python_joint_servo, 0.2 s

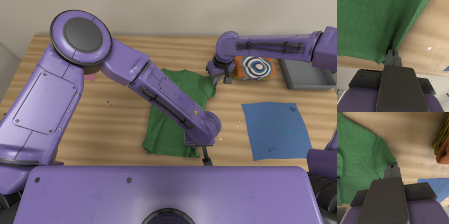R joints 106 36 50 93 -59 -72 54, 527 -207 52, 1 -4 -100, 27 -96 4, 4. L joints 105 -13 59 109 -72 -60 133, 249 -107 27, 0 -5 -100, 0 -100 5, 4. Torso joints 741. Base. Head 0 66. Camera 109 0 653, 41 0 -91, 0 -100 0
right.servo_j([1.844, 0.633, 0.874, 1.627, -1.038, -1.254, 0.951])
right.gripper.move(0.004)
left.servo_j([1.830, -0.219, 1.033, 1.906, -1.253, -1.041, 2.327])
left.gripper.move(0.004)
torso.move(0.741)
base.move(0.000, 0.000, 0.000)
head.move(0.002, 1.153)

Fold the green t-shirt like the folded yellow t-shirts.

right.servo_j([1.895, 0.567, 0.857, 1.631, -1.001, -1.299, 1.076])
left.servo_j([1.848, -0.153, 1.038, 1.986, -1.346, -0.977, 2.346])
head.move(0.002, 1.151)
